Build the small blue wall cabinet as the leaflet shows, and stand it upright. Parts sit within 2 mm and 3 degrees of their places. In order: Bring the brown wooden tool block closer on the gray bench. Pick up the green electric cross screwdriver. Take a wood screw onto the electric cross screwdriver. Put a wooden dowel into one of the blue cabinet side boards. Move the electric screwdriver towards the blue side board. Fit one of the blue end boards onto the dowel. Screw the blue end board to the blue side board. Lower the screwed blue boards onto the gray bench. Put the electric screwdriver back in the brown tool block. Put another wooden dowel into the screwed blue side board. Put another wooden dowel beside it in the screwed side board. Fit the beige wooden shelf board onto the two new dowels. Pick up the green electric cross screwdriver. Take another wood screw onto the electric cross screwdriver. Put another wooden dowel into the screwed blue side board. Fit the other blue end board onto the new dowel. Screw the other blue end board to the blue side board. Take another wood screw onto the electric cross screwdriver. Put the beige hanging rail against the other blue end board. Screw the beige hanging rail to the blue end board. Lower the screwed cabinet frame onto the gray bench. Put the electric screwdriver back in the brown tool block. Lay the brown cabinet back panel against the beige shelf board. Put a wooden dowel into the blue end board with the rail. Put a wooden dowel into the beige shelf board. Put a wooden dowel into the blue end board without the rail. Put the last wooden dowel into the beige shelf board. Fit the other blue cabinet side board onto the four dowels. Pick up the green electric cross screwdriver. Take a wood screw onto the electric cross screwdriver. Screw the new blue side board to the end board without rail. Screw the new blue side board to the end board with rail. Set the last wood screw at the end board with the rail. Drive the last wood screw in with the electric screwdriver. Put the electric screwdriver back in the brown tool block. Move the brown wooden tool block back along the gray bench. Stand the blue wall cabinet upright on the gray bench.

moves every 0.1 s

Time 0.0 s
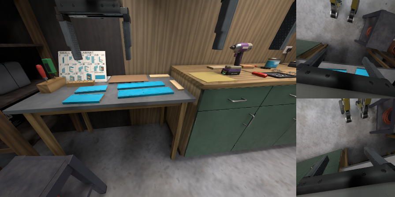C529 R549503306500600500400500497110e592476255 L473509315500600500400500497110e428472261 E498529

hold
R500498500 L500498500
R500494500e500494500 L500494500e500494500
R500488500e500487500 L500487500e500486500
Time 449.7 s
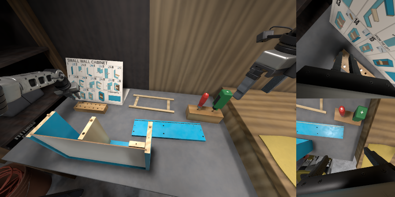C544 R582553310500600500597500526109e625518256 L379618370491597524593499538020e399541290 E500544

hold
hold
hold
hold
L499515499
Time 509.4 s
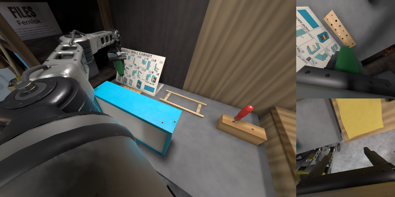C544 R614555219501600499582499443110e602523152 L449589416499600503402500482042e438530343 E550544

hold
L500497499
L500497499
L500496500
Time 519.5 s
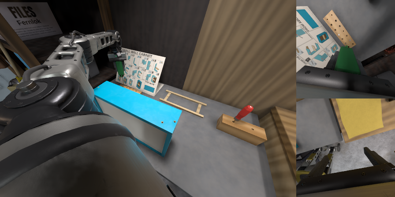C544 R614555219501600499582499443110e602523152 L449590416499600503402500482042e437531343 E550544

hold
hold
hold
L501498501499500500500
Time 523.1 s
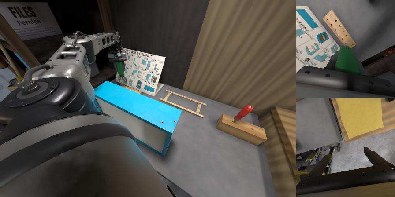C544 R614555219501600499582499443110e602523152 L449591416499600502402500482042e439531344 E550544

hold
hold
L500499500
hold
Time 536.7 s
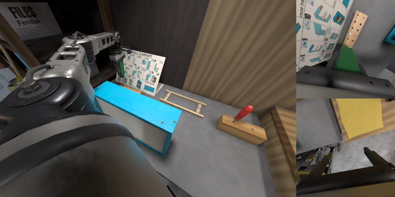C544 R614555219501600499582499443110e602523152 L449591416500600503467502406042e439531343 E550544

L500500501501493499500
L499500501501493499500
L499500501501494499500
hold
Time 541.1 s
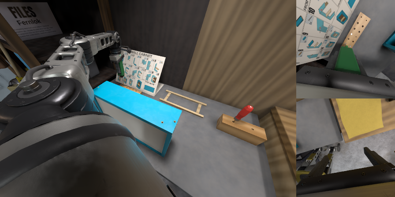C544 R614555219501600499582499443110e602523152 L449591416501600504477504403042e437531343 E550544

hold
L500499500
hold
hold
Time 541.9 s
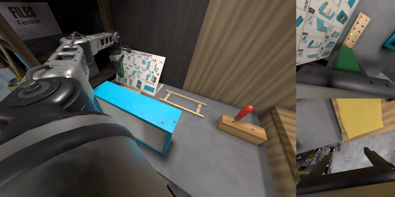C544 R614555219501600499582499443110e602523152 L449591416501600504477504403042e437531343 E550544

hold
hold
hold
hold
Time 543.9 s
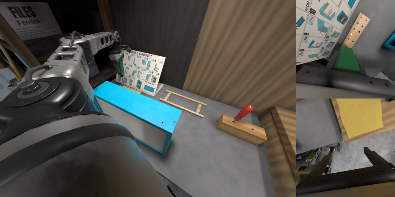C544 R614555219501600499582499443110e602523152 L449590416500600504477504403042e437531343 E550544

L500497500
L500497500
hold
L500497500
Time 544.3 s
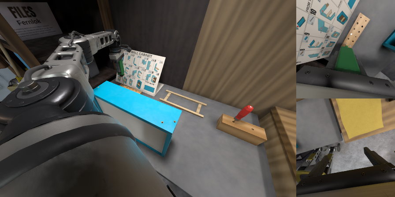C544 R614555219501600499582499443110e602523152 L449589416500600504477504403042e437531343 E550544

hold
L501497500
hold
L500497500
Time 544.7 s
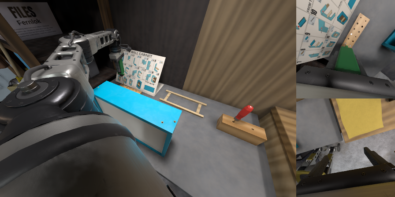C544 R614555219501600499582499443110e602523152 L449588416500600504477504403042e437531343 E550544

hold
L500497500
hold
L501497499
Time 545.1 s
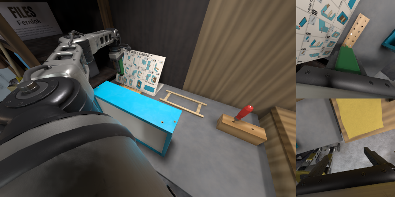C544 R614555219501600499582499443110e602523152 L449588416500600504477504403042e437530343 E550544

hold
L500498500
hold
hold
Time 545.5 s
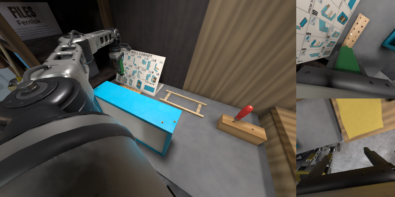C544 R614555219501600499582499443110e602523152 L449587416501600504477504403042e437530343 E550544

hold
hold
hold
L500498500
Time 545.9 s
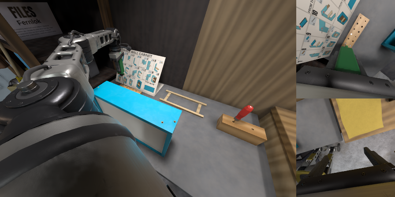C544 R614555219501600499582499443110e602523152 L449587416500600504477504403042e437530343 E550544

hold
hold
hold
hold
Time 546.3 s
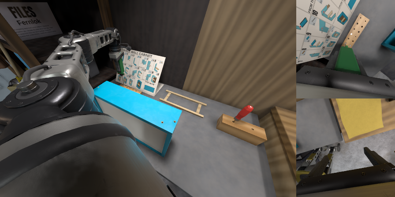C544 R614555219501600499582499443110e602523152 L449587416500600504477504403042e437530343 E550544

hold
hold
hold
hold
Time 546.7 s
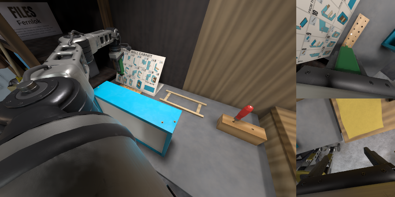C544 R614555219501600499582499443110e602523152 L449587416500600504477504403042e437530343 E550544

hold
hold
hold
hold
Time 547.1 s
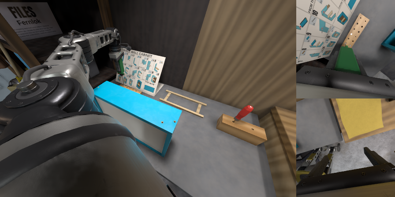C544 R614555219501600499582499443110e602523152 L449587416500600504477504403042e437530343 E550544

hold
hold
hold
hold
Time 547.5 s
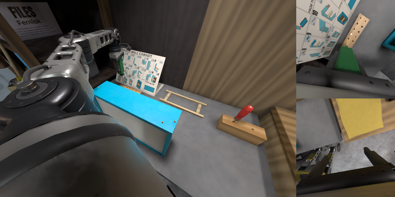C544 R614555219501600499582499443110e602523152 L449587416500600504477504403042e437530343 E550544

hold
hold
hold
hold
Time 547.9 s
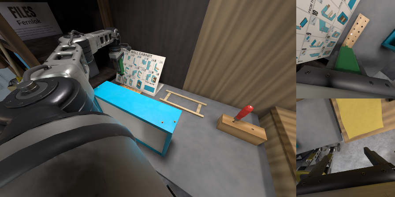C544 R614555219501600499582499443110e602523152 L449587416500600504477504403042e437530343 E550544

hold
hold
hold
hold
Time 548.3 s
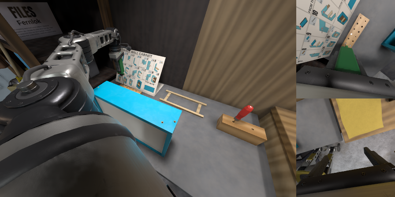C544 R614555219501600499582499443110e602523152 L449587416500600504477504403042e437530343 E550544

hold
hold
hold
hold
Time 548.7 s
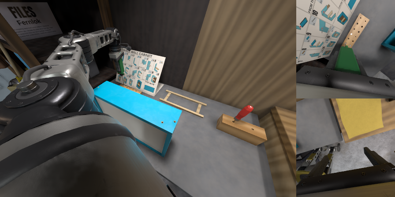C544 R614555219501600499582499443110e602523152 L449587416500600504477504403042e437530343 E550544

L500497499
L500496499
L500495500
L500495500
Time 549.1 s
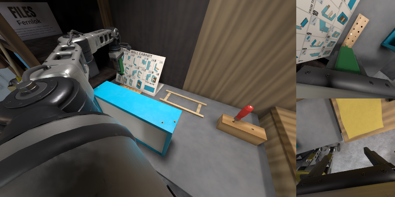C544 R614555219501600499582499443110e602523152 L449586416501600504477504403042e437530343 E550544

L500495500
L500495499
L500495499
L500495500
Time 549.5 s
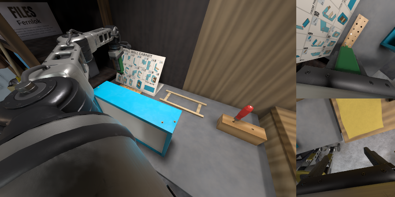C544 R614555219501600499582499443110e602523152 L449585416500600504477504403042e437530342 E550544

L500495500
L501495500
L501494499
L500494499
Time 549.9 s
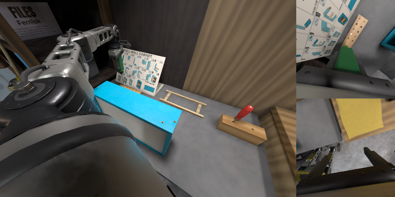C544 R614555219501600499582499443110e602523152 L449583416501600504477504403042e437529342 E550544

hold
L500498500
hold
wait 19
L500499500
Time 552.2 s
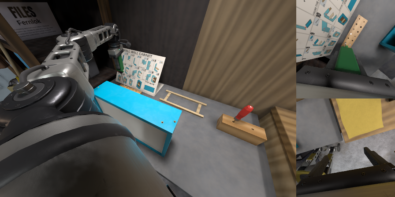C544 R614555219501600499582499443110e602523152 L449582416501600504477504403042e437529342 E550544

L500501500
L500502500
L500502500
L500501500
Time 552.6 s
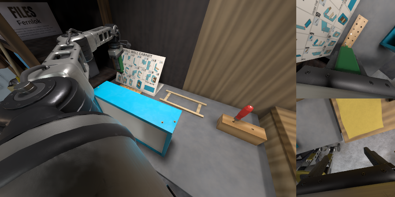C544 R614555219501600499582499443110e602523152 L449583416501600504477504403042e437529343 E550544

L500502499
L500503500
L499505500
L499506500
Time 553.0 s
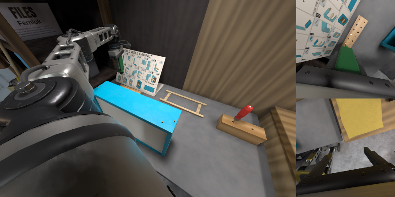C544 R614555219501600500582499443110e602523152 L449583416501600504477504403042e437529343 E550544

L498507500
L498509501
L497510501
L496511501
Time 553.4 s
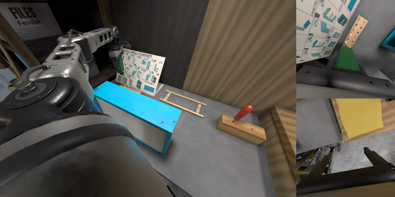C544 R614555219500600500582499443110e602523152 L449586416501600504477504403042e437530343 E550544

L498508501
L501500499
L501500499
L500502500
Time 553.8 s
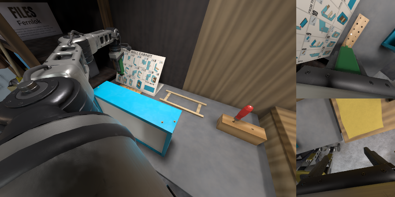C544 R614555219501600499582499443110e602523152 L449587416500600504477504403042e437530343 E550544

L500502500
L500501499
L500501499
L500502500
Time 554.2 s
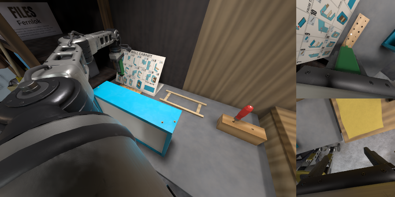C544 R614555219501600499582499443110e602523152 L449589416500600504477504403042e437531343 E550544

L500502501
L500502500
L500502500
hold
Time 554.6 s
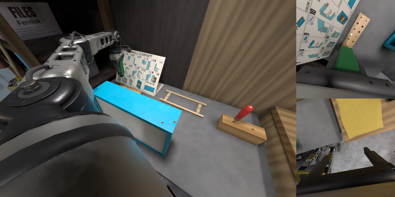C544 R614555219501600499582499443110e602523152 L449590416501600504477504403042e437531343 E550544

L500500500
hold
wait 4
L500500499
hold
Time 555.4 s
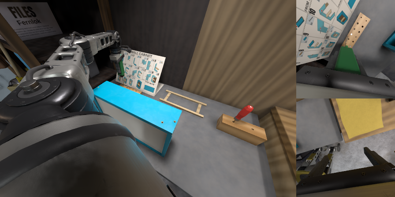C544 R614555219501600499582499443110e602523152 L449590416500600504477504403042e437531343 E550544

L500500500
L500500500
L500501500
hold
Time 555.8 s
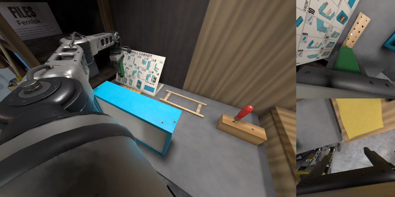C544 R614555219501600499582499443110e602523152 L449591416500600504477504403042e437531343 E550544

L500500500
L501500500
L501500500
L500500500
